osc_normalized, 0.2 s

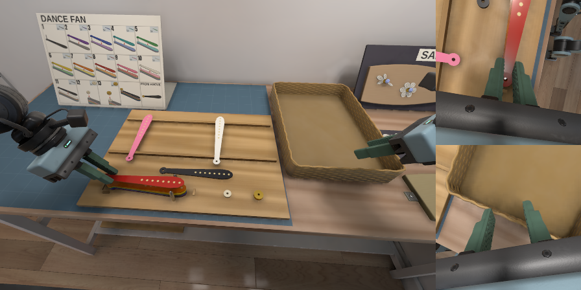R 489 -310 121, 42 29 -86, 56 -83 -1, 39. L 421 266 69, -1 -47 -88, -100 3 0, 13. Base. Camera 215 5 431, 65 4 -76, 6 -100 0

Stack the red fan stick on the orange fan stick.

[0.000, 0.000, 0.000, 0.000, 0.000, 0.000, 0.28, -0.001, 0.001, -0.010, 0.000, 0.000, 0.000, 0.82, 0.000, 0.000, 0.000]
